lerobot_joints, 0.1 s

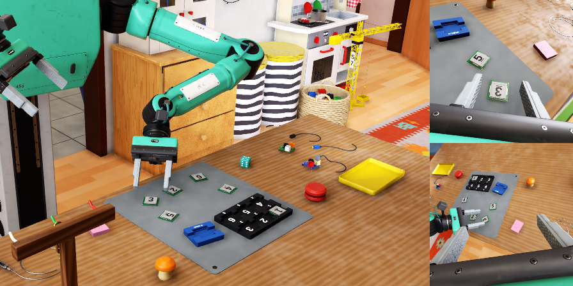R joints 59 54 -36 136 72 -78 -140, 503 -161 1042, 56 52 -65, 57 -81 -15, 110. L joints 64 47 -93 124 15 -45 -117, 545 67 784, 63 -52 -58, -64 -77 0, 61. Torso joints 533. Camera 1625 -634 1495, -70 58 -42, 62 78 5
{"right_j1.pos": 59.0, "right_j2.pos": 54.0, "right_j3.pos": -36.0, "right_j4.pos": 136.4, "right_j5.pos": 72.3, "right_j6.pos": -78.4, "right_j7.pos": -140.2, "right_grip.pos": 100, "left_j1.pos": 64.3, "left_j2.pos": 47.4, "left_j3.pos": -93.4, "left_j4.pos": 124.4, "left_j5.pos": 15.4, "left_j6.pos": -45.4, "left_j7.pos": -116.8, "left_grip.pos": 55, "t1.pos": 532.7}

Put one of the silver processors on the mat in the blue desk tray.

{"right_j1.pos": 59.0, "right_j2.pos": 54.0, "right_j3.pos": -36.0, "right_j4.pos": 136.4, "right_j5.pos": 72.3, "right_j6.pos": -78.4, "right_j7.pos": -140.2, "right_grip.pos": 100, "left_j1.pos": 64.0, "left_j2.pos": 46.9, "left_j3.pos": -93.5, "left_j4.pos": 123.6, "left_j5.pos": 15.1, "left_j6.pos": -45.2, "left_j7.pos": -116.7, "left_grip.pos": 47, "t1.pos": 532.6}
